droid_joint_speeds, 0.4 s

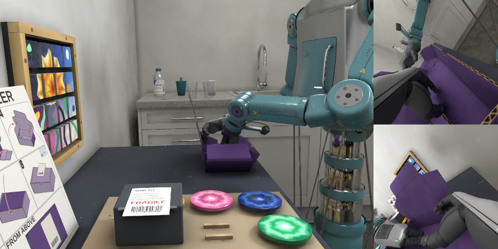R joints -6 18 -8 91 104 -36 -5, 420 -122 79, 13 98 -15, 98 -14 -10, 61, tips 15 9 124, 21 84 125, 7 85 125. L joints 34 17 -55 85 55 -56 -61, 429 -8 16, 29 -5 -96, 14 99 -1, 16, tips 13 -25 123, 15 -69 124, 6 -43 72. Torso joints 374. Base. Camera 690 958 322, -14 -97 -18, -99 15 -2

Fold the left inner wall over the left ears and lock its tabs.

[-0.04, -0.01, 0.00, 0.02, 0.00, 0.00, -0.02, 0.37, 0.000, 0.000, 0.000, 0.000, 0.000, 0.000, -0.002, -0.005, 0.000, 0.00, 0.00, 0.00, 0.00, 0.00, 0.00, 0.00, 0.75, 0.000, 0.000, 0.000, 0.000, 0.000, 0.000, 0.000, 0.000, 0.000, 0.000, 0.000, 0.000, 0.000]
